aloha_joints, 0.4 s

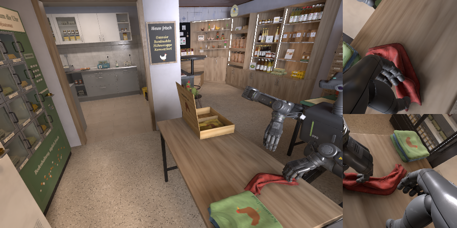R joints 126 40 -92 125 84 -67 56, 423 -45 964, 0 0 -100, 81 58 0, 62, tips 15 8 124, 21 85 125, 4 85 125, -12 86 121, -28 88 109. L joints 90 46 -81 139 53 -79 64, 397 80 834, 0 0 -100, -88 48 0, 31, tips 15 -24 125, 21 -70 125, 4 -70 125, -13 -71 122, -28 -72 109. Torso joints 171. Base. Camera 1169 528 1543, -23 -88 -42, -96 28 -6
[1.569, 0.799, -1.420, 2.418, 0.918, -1.386, 1.125, 0.32, 0.015, -0.024, 0.125, 0.021, -0.070, 0.125, 0.004, -0.070, 0.125, -0.013, -0.071, 0.122, -0.028, -0.072, 0.109, 2.192, 0.696, -1.614, 2.190, 1.462, -1.174, 0.974, 0.65, 0.015, 0.008, 0.124, 0.021, 0.085, 0.125, 0.004, 0.085, 0.125, -0.012, 0.086, 0.121, -0.028, 0.088, 0.109, 0.171, 0.000, 0.000, 0.000]

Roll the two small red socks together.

[1.555, 0.798, -1.429, 2.417, 0.897, -1.383, 1.129, 0.33, 0.015, -0.024, 0.125, 0.021, -0.070, 0.125, 0.004, -0.070, 0.125, -0.013, -0.071, 0.122, -0.028, -0.072, 0.109, 2.191, 0.696, -1.614, 2.190, 1.462, -1.174, 0.974, 0.65, 0.015, 0.007, 0.124, 0.021, 0.084, 0.126, 0.004, 0.085, 0.125, -0.012, 0.086, 0.122, -0.028, 0.088, 0.109, 0.171, 0.000, 0.000, 0.000]
